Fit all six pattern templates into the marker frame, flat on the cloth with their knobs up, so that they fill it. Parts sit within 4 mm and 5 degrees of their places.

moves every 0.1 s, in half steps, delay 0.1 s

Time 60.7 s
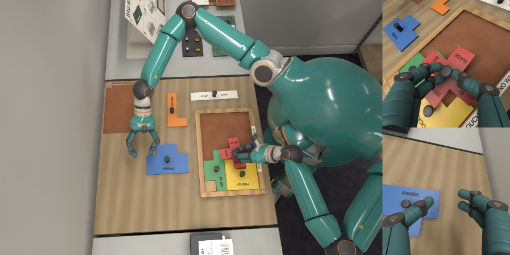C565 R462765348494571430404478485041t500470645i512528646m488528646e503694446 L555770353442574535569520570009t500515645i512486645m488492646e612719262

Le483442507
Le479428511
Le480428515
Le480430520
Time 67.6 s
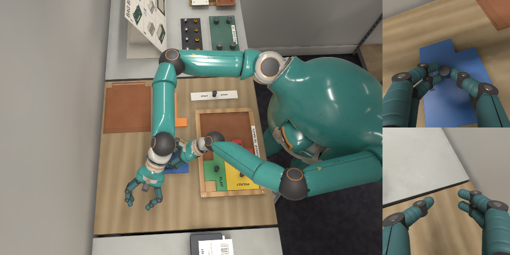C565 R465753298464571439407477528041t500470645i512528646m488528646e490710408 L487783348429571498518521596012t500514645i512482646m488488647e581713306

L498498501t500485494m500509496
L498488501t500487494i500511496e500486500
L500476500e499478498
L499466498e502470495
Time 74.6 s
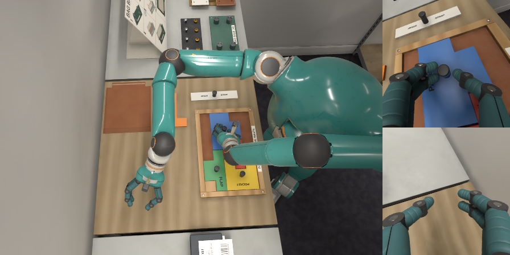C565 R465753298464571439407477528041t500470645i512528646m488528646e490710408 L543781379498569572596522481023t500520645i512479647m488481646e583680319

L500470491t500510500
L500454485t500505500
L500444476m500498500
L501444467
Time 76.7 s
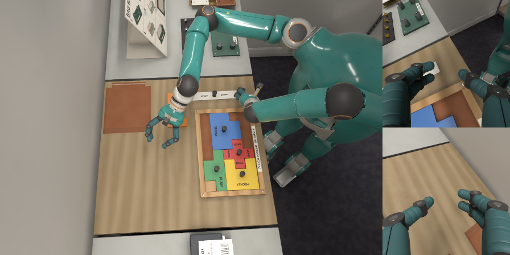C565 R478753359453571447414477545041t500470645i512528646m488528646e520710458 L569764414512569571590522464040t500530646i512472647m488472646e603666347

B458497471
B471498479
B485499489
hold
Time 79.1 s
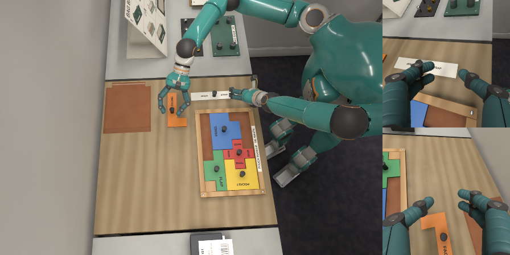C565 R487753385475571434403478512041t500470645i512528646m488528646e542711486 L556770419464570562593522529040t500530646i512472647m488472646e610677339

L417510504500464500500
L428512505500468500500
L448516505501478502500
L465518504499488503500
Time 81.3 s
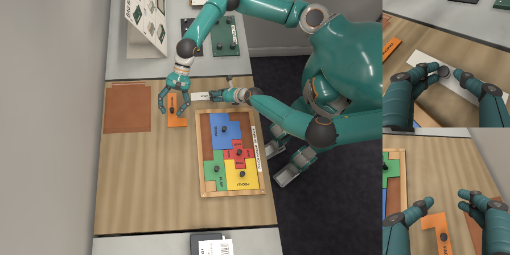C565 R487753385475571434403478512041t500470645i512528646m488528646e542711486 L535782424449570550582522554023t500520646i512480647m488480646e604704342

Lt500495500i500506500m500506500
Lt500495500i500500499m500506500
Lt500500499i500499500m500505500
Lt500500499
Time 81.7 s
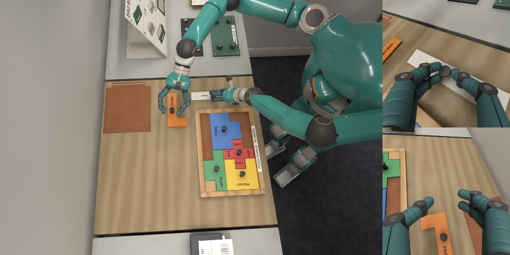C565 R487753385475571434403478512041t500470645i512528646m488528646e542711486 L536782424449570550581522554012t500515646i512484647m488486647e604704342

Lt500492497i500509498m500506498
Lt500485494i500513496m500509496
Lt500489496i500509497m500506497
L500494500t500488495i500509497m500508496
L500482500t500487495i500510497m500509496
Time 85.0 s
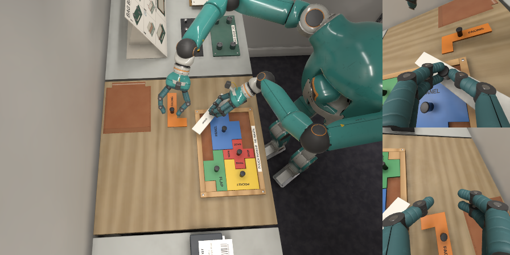C565 R487753385475571434403478512041t500470645i512528646m488528646e542711486 L530770395424561477499535594005t500511645i512489646m488488647e604714343

L489500465500462500500
L489500465498462501500
L488500464498462501500
L488500464500462500500
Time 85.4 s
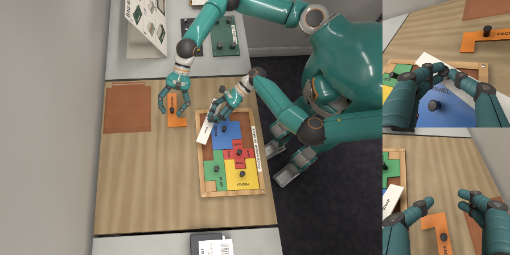C565 R487753385475571434403478512041t500470645i512528646m488528646e542711486 L528770387434561456473535590005t500511645i512489646m488488647e603716350

L488498464500462500500
L491508465500466500500
L492524471498472501500m500518491
L494536481498480501500
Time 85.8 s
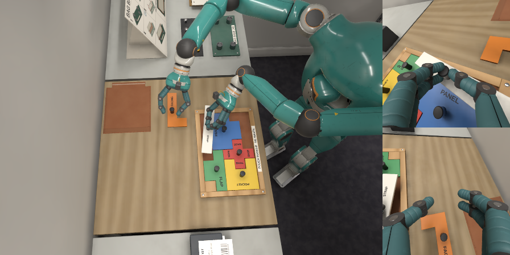C565 R487753385475571434403478512041t500470645i512528646m488528646e542711486 L526771379449561440450535579005t500511645i512489646m488488647e602718358

L497536493
L499526498500498500500
L500512500
L500502500
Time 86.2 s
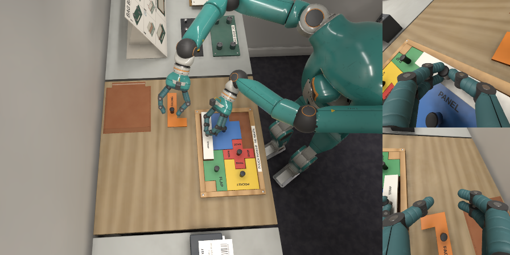C565 R487753385475571434403478512041t500470645i512528646m488528646e542711486 L525778376455561435443536574005t500511645i512489646m488488646e603723363

hold
hold
L496502502497498499500
L494504502496496500500
L496506502
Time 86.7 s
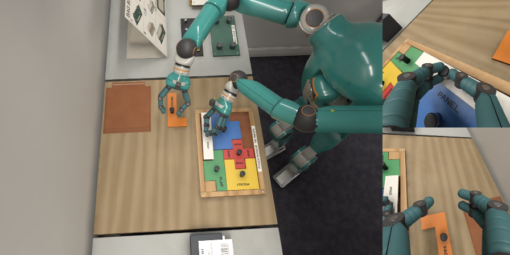C565 R487753385475571434403478512041t500470645i512528646m488528646e542711486 L525779376455561434443537573005t500511645i512489646m488488646e603723365

L498508501
L500510500
L501512502
L501512502
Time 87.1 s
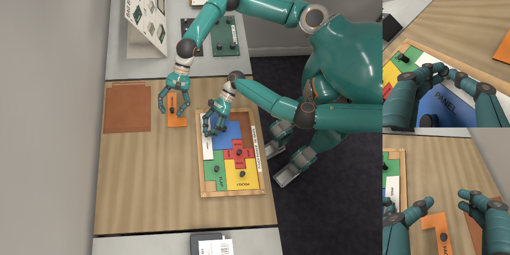C565 R487753385475571434403478512041t500470645i512528646m488528646e542711486 L525780376456560433442538572005t500511645i512489646m488488646e604725367

L500510500
L500506500
hold
Lt500485493
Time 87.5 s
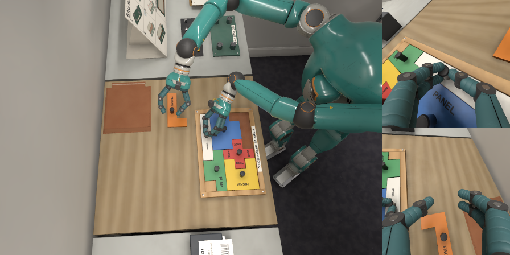C565 R487752385475571434403478512041t500470645i512528646m488528646e542711486 L525782376456559433442538572005t500511645i512489646m488488646e604726368

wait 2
L501504497
Lt500488495i500509496m500514494
Lt500496498i500503499m500505498
Lt500501500i500499500m500499500
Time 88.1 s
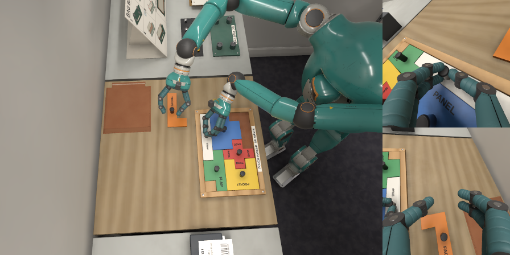C565 R487753385475571434403478512041t500470645i512528646m488528646e542711486 L525782376455559433442538572006t500512645i512489646m488488647e604726368

Lt500502500i500498500m500498500
Lt500503500i500496500m500497500
Lt500504500i500495500m500496500
Lt500507500i500492500m500494500
Li500492501m500494500
Li500492501m500496500
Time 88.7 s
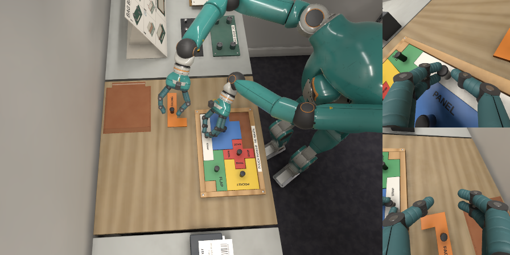C565 R487753385475571434403478512041t500470645i512528646m488528646e542711486 L525782376456560433442538572018t500518645i512484646m488482647e604726368

Lm500499500
L500498500t500506501i500494501m500496500
R498502501500506500500 L502484504t500511501i500493500m500492500
R496504500500514500500 L505468507t500513501i500495500
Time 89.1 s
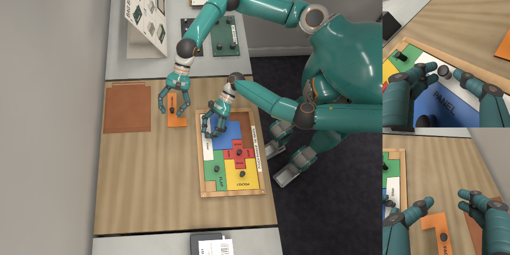C565 R487753385475571434403478513041t500470645i512528646m488528646e542711486 L525782376456560433442538572027t500522645i512476647m488478647e604726368

R493506499500522500500 L511450504t500507500m500495500e491456480
R492508497502530499500 L518442492502500499500t500501500e490444461
R492508497502536499500 L527456456506502499500
R491508495500538500500 L534478422509502500500
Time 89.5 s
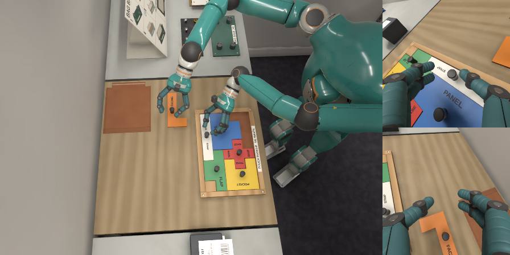C565 R485754385464571440407478530041t500470645i512528646m488528646e542710486 L528771376455560434442537573041t500531646i512472647m488472647e602718363

R491512495499538498500 L538490403511502500500t500499500
R491510495499538498500 L538492403511504500500
R490508498502540499500 L538492403511504500500
R490508498502540499500 L537494405511502500500
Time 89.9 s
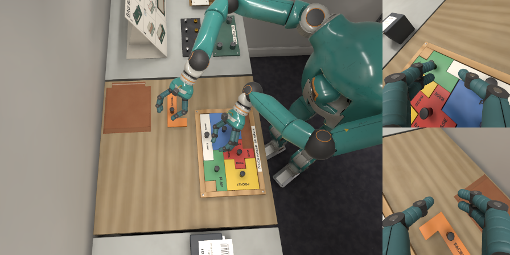C565 R483756384449571452419478554041t500470645i512528646m488528646e541711483 L536769356453565440444531577040t500530646i512472647m488472647e605712336

R489508496500540500500 L536492403510502498500
R489510496499540498500 L537492405510504498500
R491510495499538498500 L533492416510504498500
R492510497502538499500 L530494428508502499500
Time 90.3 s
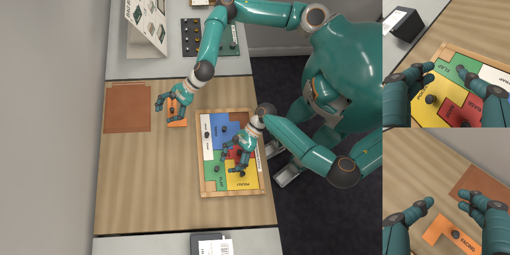C565 R481757384437571468438479576041t500470645i512528646m488528646e539713475 L544767336452569446446525581040t500529646i512472647m488472647e616708314

R492510497502538499500 L521496447506500499500
R490508498500538500500 L513498466504500500500
R490510498500540500500 L505498482
R492510497501540497500
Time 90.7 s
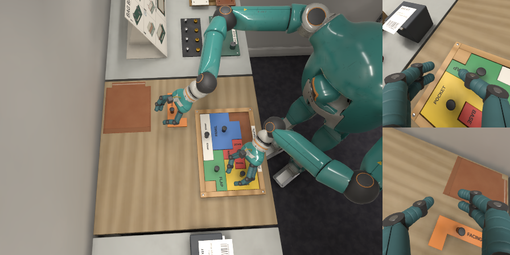C565 R479759384431571487461479590041t500470645i512528646m488528646e537716465 L548766326451572450447521582040t500529646i512472647m488472647e625706303

R495510498501538497500
R496512502502538499500
R501514502500538500500
R503512503500538500500
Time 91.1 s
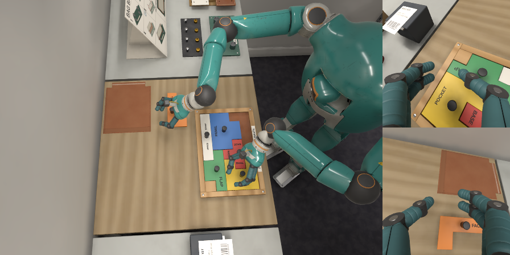C565 R478761384431572508489479597041t500470645i512528646m488528646e538718453 L548766325452572450447521582040t500529646i512472647m488472647e626706302

R505514507502538499500
R507514510501538497500
R512516512499538498500e508500459
R517516514500538500500e508490464
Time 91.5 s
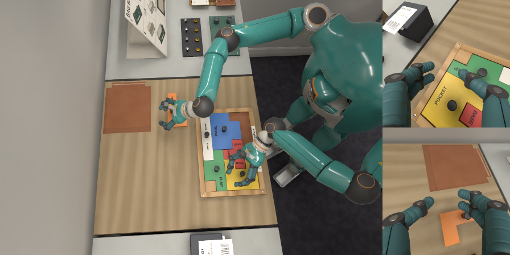C565 R479764386436572527516479596041t500470645i512528646m488528646e539720443 L548766325452572450447521582040t500529646i512472647m488472647e626706302

R524518520502538499500e506490469
R528518525502538499500e505492476
R534520527499538498500e502496480
R532518528499538498500e504494485
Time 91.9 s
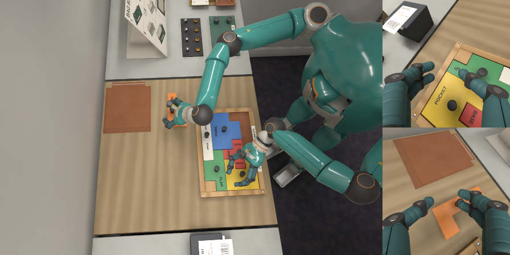C565 R484768391446572544543479588041t500470645i512528646m488528646e541718436 L548766325452572450447521582040t500529646i512472647m488472647e626706302

R529520527502536499500e505500487
R525520522500530500500e502500490
R517524519499520498500e500500496
R506520515500512500500
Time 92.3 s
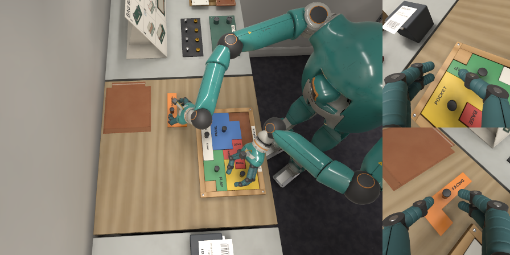C565 R491772397458573554562479575041t500470645i512528646m488528646e541718434 L548766325452572450447521582040t500529646i512472647m488472647e626706302

R501514508500506500500
R501508502
hold
hold
R492510506t500503500i500496500m500496500
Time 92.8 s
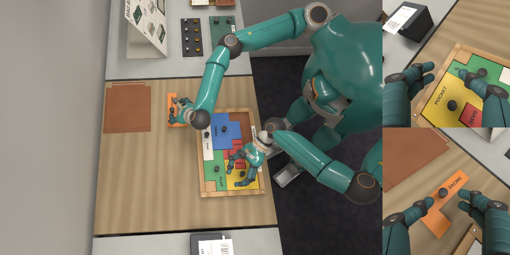C565 R491775398460573556565479573041t500470645i512528646m488528646e541718434 L548766325452572450447521582040t500529646i512472647m488472647e626706302

R483520512502500499500t500504500
R480528513i500496500m500496500
R481530512t500504500i500496500m500496500
R486528508t500504500i500496500m500496500
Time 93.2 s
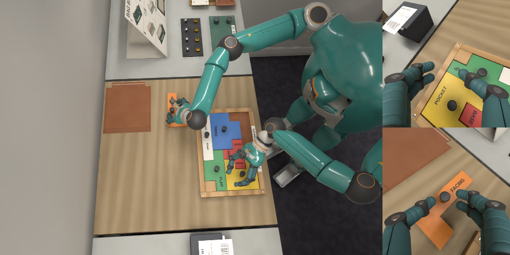C565 R488779401461572557565478573033t500474645i512524646m488524646e542720433 L548766325452572450447521582040t500529646i512472647m488472647e626706302

R492522506
R496512502500500500500t500501500i500499500m500499500
Rt500507499i500495499m500495499
R500500500t500501500i500499500m500499500
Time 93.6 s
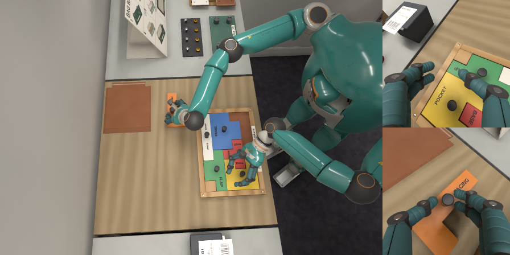C565 R486783402461572557565478573027t500477645i512521646m488521646e542722433 L548766325452572450447521582040t500529646i512472647m488472647e626706302

Rt500506499i500495499m500495499
Rt500503501i500497501m500497501
hold
Rt500502501i500497501m500497501
Rt500504500i500495500m500495500
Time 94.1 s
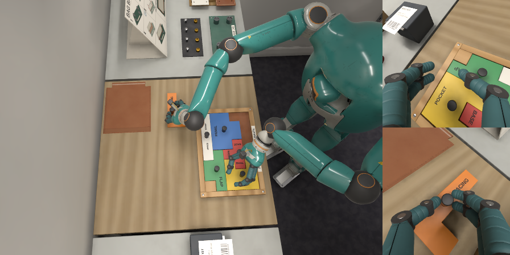C565 R486783402461572557565478573017t500483645i512517647m488517647e542722433 L548766325452572450447521582040t500529646i512472647m488472647e626706302

Rt500505500i500497500m500495500
Rt500499500i500500499m500495500
Rt500499500i500500499m500498500
Rt500508497i500492497m500495498
Rt500516494i500487496m500491496
R500498500m500491496
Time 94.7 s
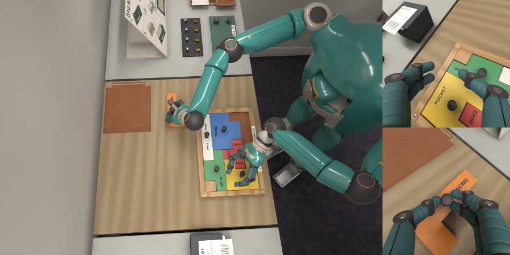C565 R486783402461572557565478573012t500484645i512515646m488512647e542722433 L548766325452572450447521582040t500529646i512472647m488472647e626706302

R500488500m500491496
R500476500
R500466500
R500460500
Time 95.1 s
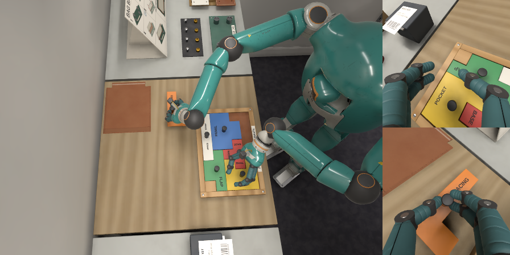C565 R486780402461572557565478573010t500486645i512514647m488512646e542721433 L548766325452572450447521582040t500529646i512472647m488472647e626706302

R500464500t500515493i500487495m500489495
R500474500t500517492i500486495m500488495
Rt500519491i500484494m500486494
R499496498
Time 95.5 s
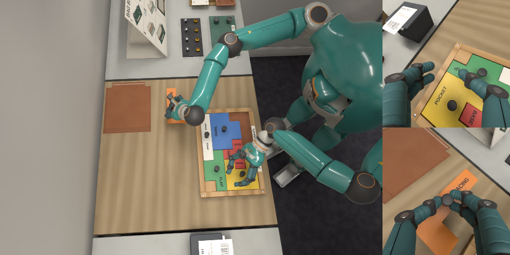C565 R486773402461572557565478573010t500486645i512514647m488512646e541717435 L548766325452572450447521582040t500529646i512472647m488472647e626706302

R500498500
Ri500485494
hold
R506496499498494501500
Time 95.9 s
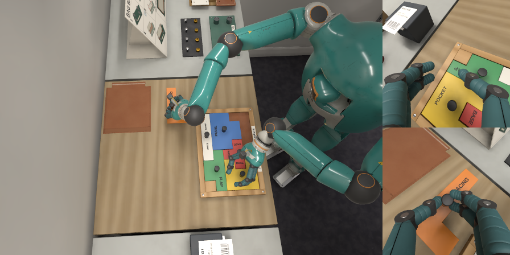C565 R486773402461572557565478573010t500486645i512514647m488511646e541717435 L548766325452572450447521582040t500529646i512472647m488472647e626706302

R513490499497486499500
R522484499497478499500
R527484497497472499500
R533490496497466499500
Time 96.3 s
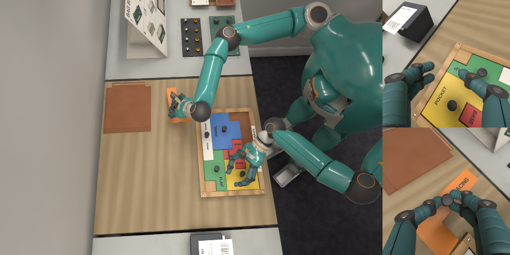C565 R489771401454573550556479580010t500486645i512514647m488511646e539715440 L548766325452572450447521582040t500529646i512472647m488472647e626706302

R536496497499462498500
R536500497500462500500
R535500496500462500500
R535500496500462500500
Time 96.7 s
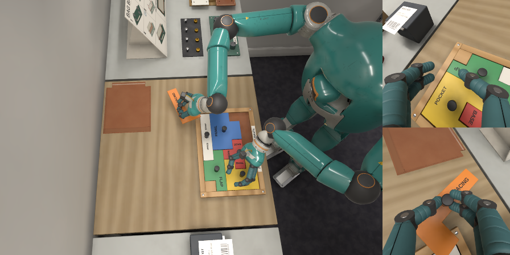C565 R497770400443574536531480593010t500486645i512514647m488511646e537713451 L548766325452572450447521582040t500529646i512472647m488472647e626706302

R533498496500462500500
R533500496500462500500
R533500496500462500500
R531500497502462499500
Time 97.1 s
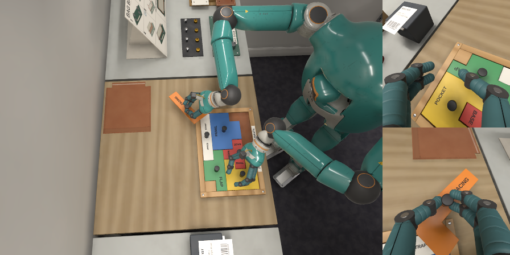C565 R504770398435574518504480598010t500486645i512514647m488511646e537711460 L548766325452572450447521582040t500529646i512472647m488472647e626706302

R531500497502462499500
R531500497500462500500
R531500497500462500500
R531500497500462500500
